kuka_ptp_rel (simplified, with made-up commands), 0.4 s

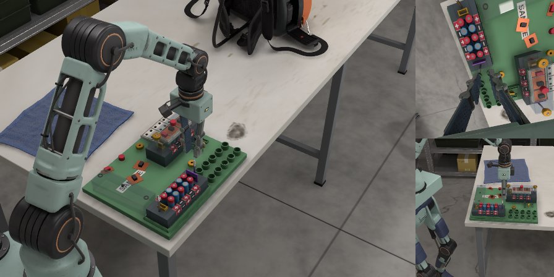R joints -30 31 -6 99 4 51 1, 488 214 1015, 0 0 -100, -36 93 0, 22. Torso joints 423. Base. Camera -101 -791 2066, 40 64 -66, 84 -54 0

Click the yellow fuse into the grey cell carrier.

PTP_REL {A1 -2.51, A2 13.60, A3 -0.16, A4 -18.42, A5 1.14, A6 4.83, A7 7.57}
